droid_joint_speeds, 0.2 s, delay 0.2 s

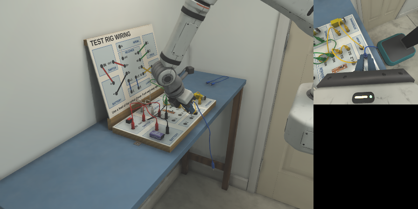R joints -20 54 101 -35 56 157, 517 52 888, -21 -57 -79, -94 34 0, 10. Torso joints 613. Base. Camera 138 908 1346, 48 -77 -43, -85 -53 0

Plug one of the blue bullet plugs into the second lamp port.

[0.00, 0.00, 0.00, 0.00, 0.00, 0.00, 1.00, 0.000, 0.000, 0.000, 0.00]
